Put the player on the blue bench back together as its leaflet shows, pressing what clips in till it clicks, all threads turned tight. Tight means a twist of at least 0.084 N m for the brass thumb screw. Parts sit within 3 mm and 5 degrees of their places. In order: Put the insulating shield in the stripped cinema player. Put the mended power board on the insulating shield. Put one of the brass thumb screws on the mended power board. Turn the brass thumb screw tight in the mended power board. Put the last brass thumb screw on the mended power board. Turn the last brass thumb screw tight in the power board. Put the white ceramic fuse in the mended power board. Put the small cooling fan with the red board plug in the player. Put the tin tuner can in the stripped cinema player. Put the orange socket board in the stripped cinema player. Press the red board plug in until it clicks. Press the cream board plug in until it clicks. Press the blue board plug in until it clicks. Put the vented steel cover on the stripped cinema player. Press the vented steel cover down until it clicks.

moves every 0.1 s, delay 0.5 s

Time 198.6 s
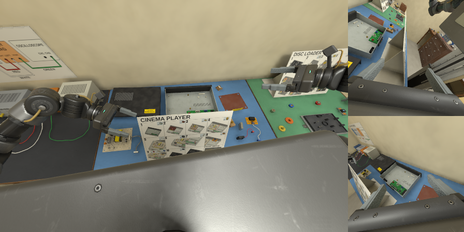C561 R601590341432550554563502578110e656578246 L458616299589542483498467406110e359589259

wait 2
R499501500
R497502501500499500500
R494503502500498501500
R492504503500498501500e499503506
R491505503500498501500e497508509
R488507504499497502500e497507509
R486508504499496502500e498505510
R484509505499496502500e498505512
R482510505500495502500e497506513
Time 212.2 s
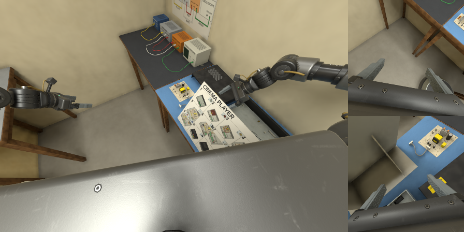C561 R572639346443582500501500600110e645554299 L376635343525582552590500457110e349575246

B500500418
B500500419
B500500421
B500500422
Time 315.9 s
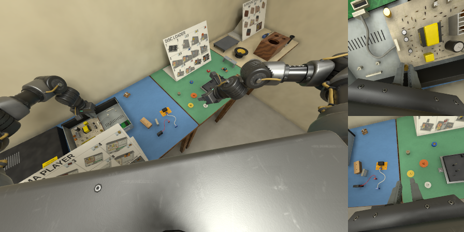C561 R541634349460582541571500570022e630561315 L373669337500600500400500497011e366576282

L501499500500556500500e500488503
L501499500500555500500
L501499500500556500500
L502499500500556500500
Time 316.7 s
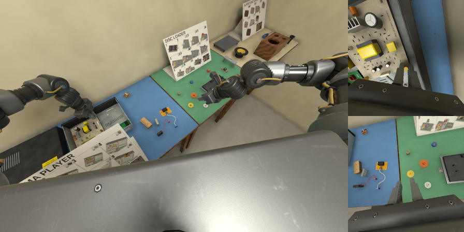C561 R541634349460582541571500570022e630561315 L373669337500600500501500600011e367568285

L501499499500556500500
L501499499500555500500
L501499499500555500500e500499501
L501499499500556500500
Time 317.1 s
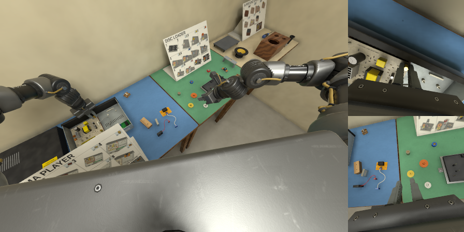C561 R541634349460582541571500570022e630561315 L373669337500600500573500569011e368564287

L501499499500555500500e499501499
L500499499500555500500e499502499
L500499499500555500500
L500499499500556500500
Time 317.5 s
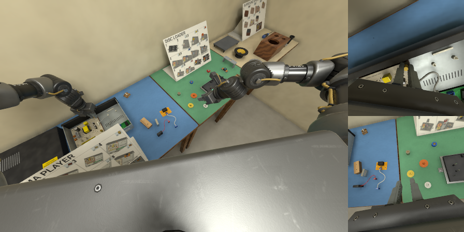C561 R541635349460582541571500570022e630561315 L373669337500600500600500495011e369560289

L500499499500554500500
L500499500500545500500
L500499500500534500500
L500499500500524500500
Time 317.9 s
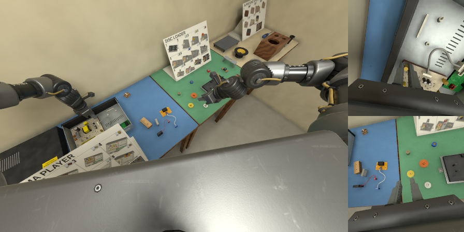C561 R541635349460582541571500570022e630561315 L373669337500600500565500424011e368560289

L500499500500517500500
L500499500500512500500
L500499500500509500500
L500499500500506500500
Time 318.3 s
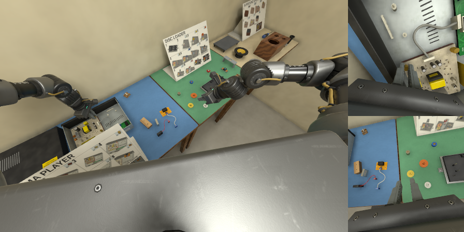C561 R541635349460582541571500570022e630561315 L373669337500600500497500400011e370557291

L500499500500504500500
hold
L500499500500502500500
hold
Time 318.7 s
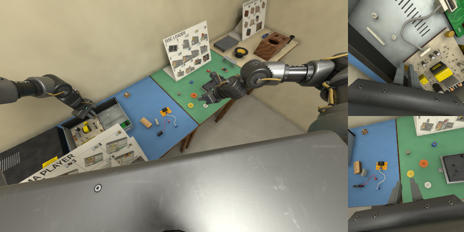C561 R541635349460582541571500570022e630561315 L373669337500600500469500405011e371556292

hold
L500499500500500500510
L500499500500500500508
hold
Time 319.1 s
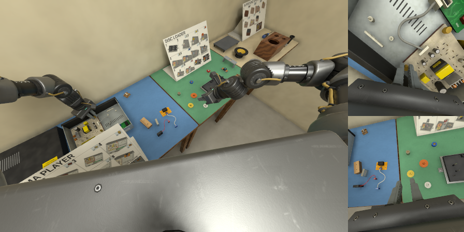C561 R541635349460582541571500570022e630561315 L373669337500600500463500407011e371555292

hold
L500500500500496500500
L500500500500477500500
L500500499500457500500
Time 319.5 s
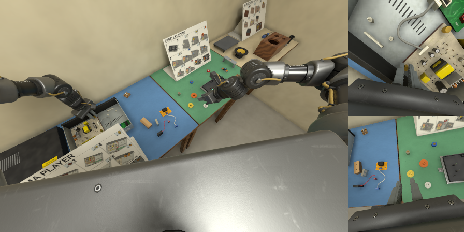C561 R541635349460582541571500570022e630561315 L373669337500600500461500408013e371555292

L500500499500447500500
L500500499500445500500
L499500500500444500500
L499500500500444500500
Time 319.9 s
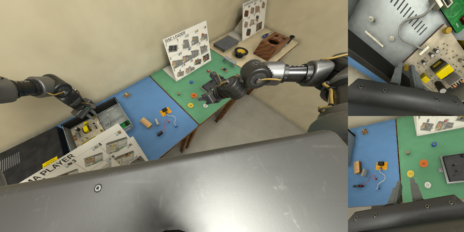C561 R541635349460582541571500570022e630561315 L373669337500600500467500406019e371555292

L500500500500445500500
L501500500500444500500
L500500500500445500500
L500500499499444500500
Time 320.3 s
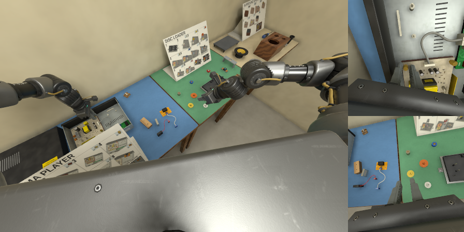C561 R541635349460582541571500570022e630561315 L373669337500600500541500409019e369559289

L500500499499444500500
L500500500500444500500
L500500500500444500500
L500500500500444500500
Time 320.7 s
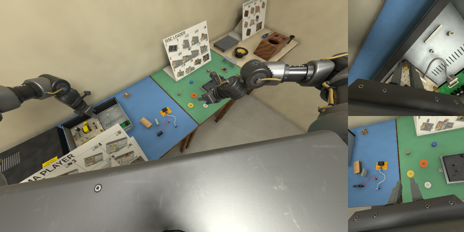C561 R541635349460582541571500570022e630561315 L373669337500600500594500466019e367564287

L500500500500444500500
L500500500500445500500e500506497
L500500500500445500500
L500500500500444500500
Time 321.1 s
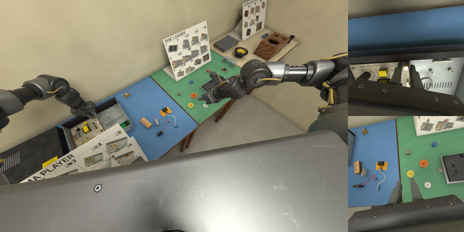C561 R541635349460582541571500570022e630561315 L373669337500600500590500544019e366568285

L500500500500445500500
L500500500499444500500
L501500500500444500500
L500500500500444500500
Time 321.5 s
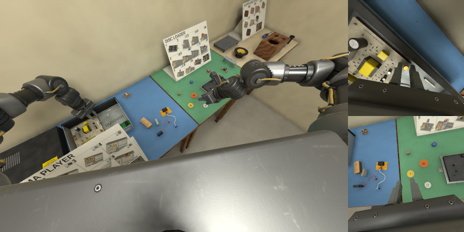C561 R541635349460582541571500570022e630561315 L373669337500600500530500595019e366572283

L500500499500445500500
L500500500500444499500e500501500
L500500500500444499500
L500499500500444500500e499497501
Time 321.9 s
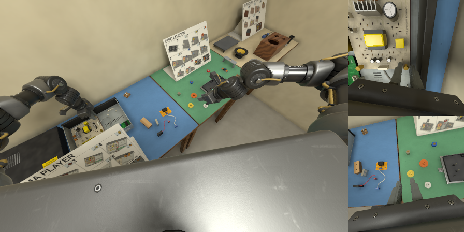C561 R541635349460582541571500570022e630561315 L373669337500600500451500587019e367576282

L501500499499444500500
L500499500500445500500e500499501
L500501499500444500500
L500500500500444500500
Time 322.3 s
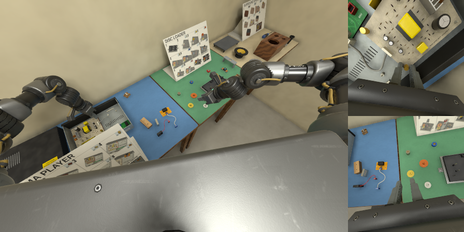C561 R541635349460582541571500570022e630561315 L373669337500600500403500526019e367579281

L500500500500443499500e501506499
L500500500500448500500
L500500500500467500500
L500500500500487500500
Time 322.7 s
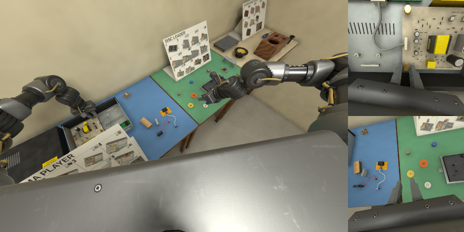C561 R541635349460582541571500570022e630561315 L373669337500600500414500449019e367579281

hold
hold
hold
hold
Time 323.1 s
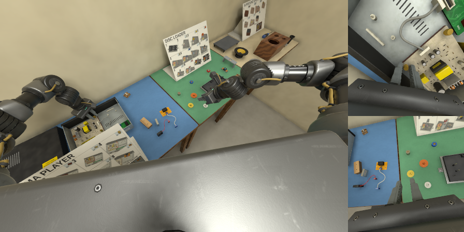C561 R541634349460582541571500570022e630561315 L373669337500600500473500404019e367581280

hold
L501501500
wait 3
L500499500500500500480
hold
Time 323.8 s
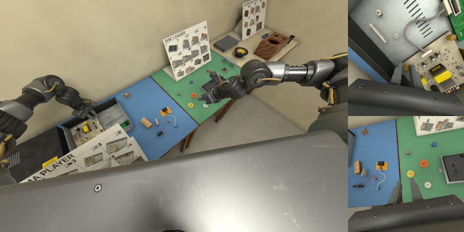C561 R541634349460582541571500570022e630561315 L373669337500600500478500402019e367581280

hold
L500500500
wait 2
L500500500500512500500
L500500500500533500500
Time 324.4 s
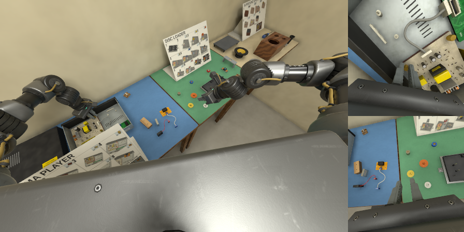C561 R541634349460582541571500570022e630561315 L373669337500600500478500402012e368581280

L500500500500549500500
L500500500500555500500
L500500500500556500500e498490502
L500500500500556500500
L500500501500556500500
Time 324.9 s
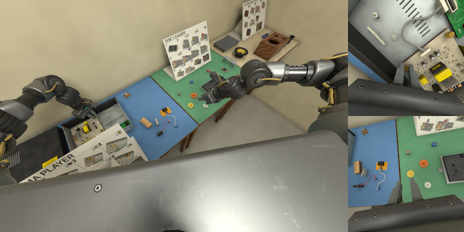C561 R541634349460582541571500570022e630561315 L373669337500600500466500406011e368581280

L500500501500556500500
L501500501501556500500
L501500501501556500500e498489503
L501500501500556500500
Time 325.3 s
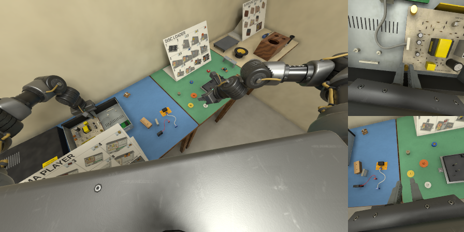C561 R541635349460582541571500570022e630561315 L373669337500600500410500457011e367578281

L501500500500555500500
L501500500500555500500
L501500500500556500500
L502500500500556500500
